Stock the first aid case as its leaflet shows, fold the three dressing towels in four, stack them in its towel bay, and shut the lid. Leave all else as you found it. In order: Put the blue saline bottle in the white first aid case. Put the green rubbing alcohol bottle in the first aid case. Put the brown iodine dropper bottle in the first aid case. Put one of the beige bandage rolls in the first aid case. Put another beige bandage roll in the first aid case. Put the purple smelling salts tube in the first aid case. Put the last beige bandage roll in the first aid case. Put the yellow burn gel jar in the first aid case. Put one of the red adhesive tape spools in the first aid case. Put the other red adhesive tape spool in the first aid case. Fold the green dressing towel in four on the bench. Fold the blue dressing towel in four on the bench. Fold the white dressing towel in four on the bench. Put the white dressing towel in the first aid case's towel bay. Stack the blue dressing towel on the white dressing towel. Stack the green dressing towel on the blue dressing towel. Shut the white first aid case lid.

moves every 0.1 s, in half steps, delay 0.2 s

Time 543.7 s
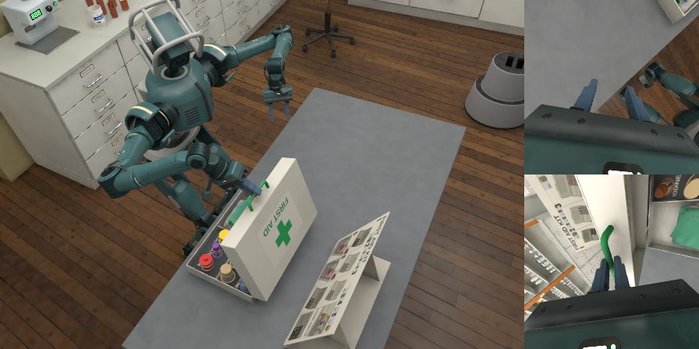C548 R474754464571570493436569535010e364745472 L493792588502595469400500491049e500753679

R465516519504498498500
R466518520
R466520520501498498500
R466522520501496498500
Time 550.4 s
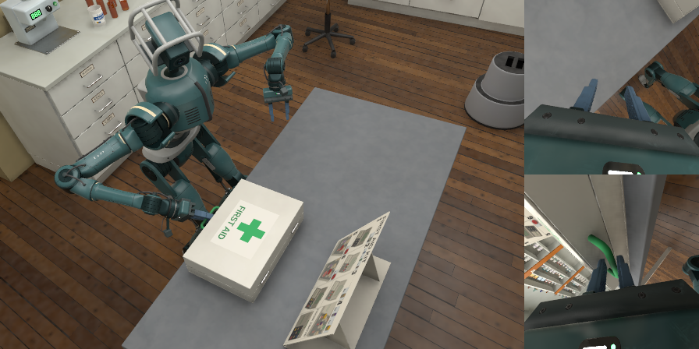C548 R428818490582555512444577531019e310772504 L493793588502595469400500491049e500753679

R488494499
R487490498500500500505
R481486496
R476484495500500503506
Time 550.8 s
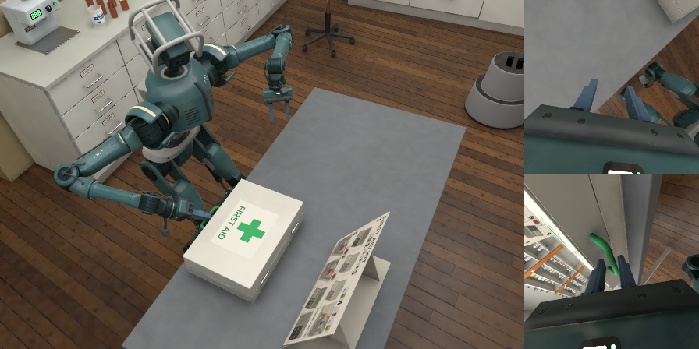C548 R425816490583555512444577531025e308773507 L493793588502595469400500491049e500753679

R471478492502500504500
R470472486504500505508
R469466478504500508500
R468460472505500511509e495498507
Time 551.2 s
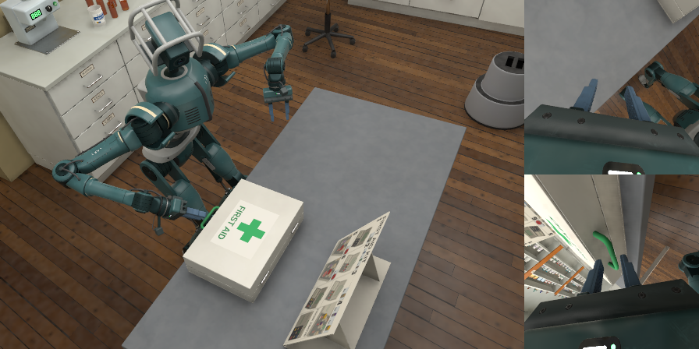C548 R420812489581557512443575532035e305773512 L493793588502595469400500491049e500753679

R468458470506500512500
R468458470509500511508
R468460472509500511500
R471464475505500511504e504496491
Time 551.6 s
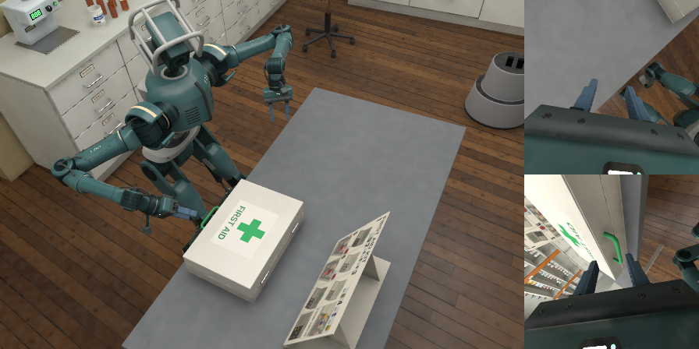C548 R412803482576563515437569535052e305771512 L493793588502595469400500491049e500753679

R478472479504500508500
R483478486504500505500
R490488493502500504500
hold
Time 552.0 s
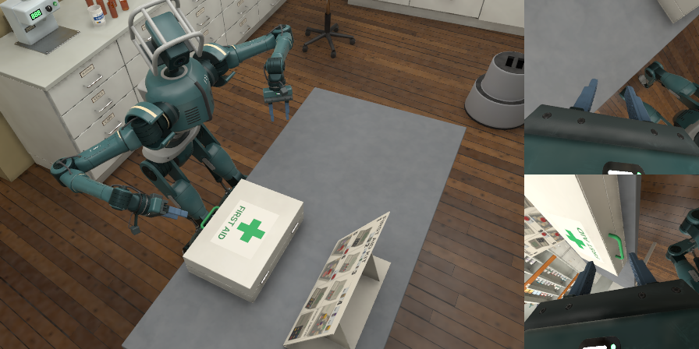C548 R407796477572567518432563538060e306770510 L493793588502595469400500491049e500753679

hold
hold
hold
hold
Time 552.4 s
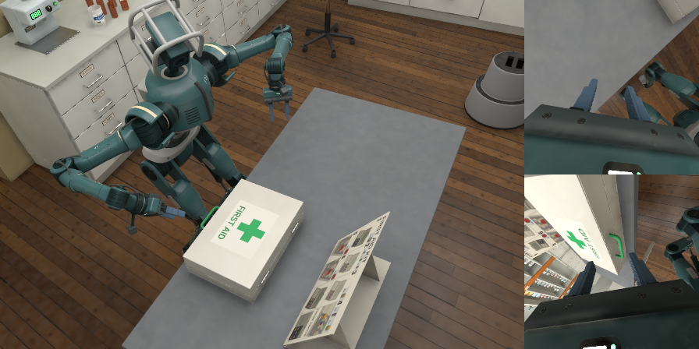C548 R406795476571568518431562538060e306770510 L493793588502595469400500491049e500753679

hold
hold
hold
hold
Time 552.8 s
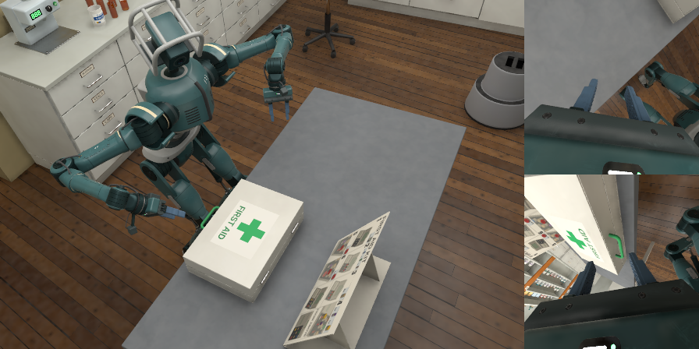C548 R406795477571568518431562538060e306770510 L493793588502595469400500491049e500753679

hold
hold
hold
hold
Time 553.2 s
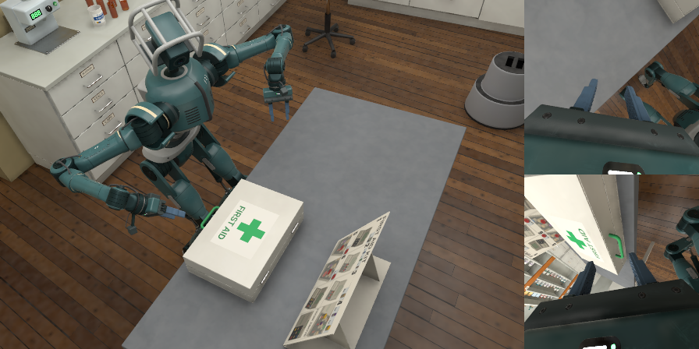C548 R406795477571568518431562538060e306770510 L493793588502595469400500491049e500753679

done
